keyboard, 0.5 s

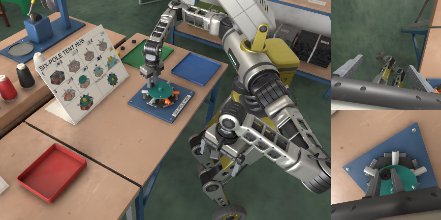R -31 925 1087, 0 100 0, 72 0 69, 25. L 198 757 525, 0 100 0, -73 0 68, 110. Base. Camera 997, 3 71 70, 100 -4 0

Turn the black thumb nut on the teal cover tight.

R> e27 z15
